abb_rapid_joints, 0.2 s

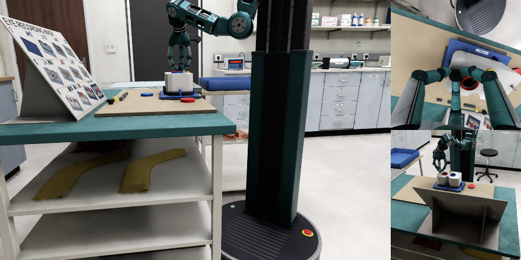R joints 70 9 106 -40 -102 -115, 139 -357 988, 1 0 -100, 85 52 0, 19, tips 0 -19 151, 16 9 151, -15 8 151. Torso joints 835. Base. Camera 1046 402 1014, -77 -58 -26, -60 80 -1
MoveAbsJ [69.7,9.1,106.3,-39.9,-102.2,-114.6], vmax, fine, tool0;
g_MoveTo 19.5;
Set_thumb [0.0,-19.4,150.8];
Set_index [15.5,9.0,151.1];
Set_middle [-14.6,8.4,150.7];
Set_torso [834.9];
Set_base [0.0,0.0,0.0];

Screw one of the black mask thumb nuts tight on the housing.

MoveAbsJ [69.7,13.1,101.0,-43.7,-113.1,-100.6], vmax, fine, tool0;
g_MoveTo 4.8;
Set_thumb [0.0,-17.4,149.8];
Set_index [11.5,7.0,150.1];
Set_middle [-11.5,6.4,149.7];
Set_base [0.1,0.0,0.0];
